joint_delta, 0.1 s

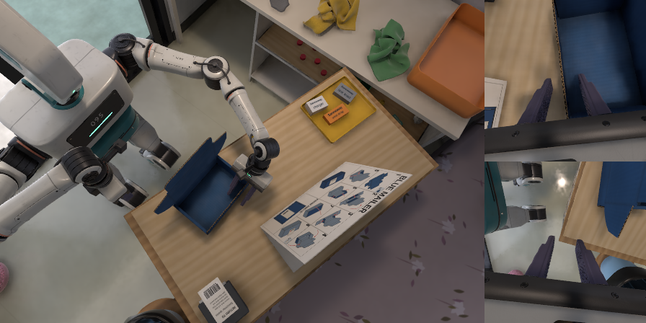R joints 136 34 -99 108 -48 96 -7, 338 -120 229, 0 0 -100, 98 -18 0, 40. L joints 94 22 -94 51 -58 79 -68, 608 89 51, -4 -49 -87, -100 7 0, 50. Torso joints 209. Base. Camera 698 -98 1113, -13 27 -95, 82 57 5

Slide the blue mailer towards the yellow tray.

L500500500500500500500461 B500500500
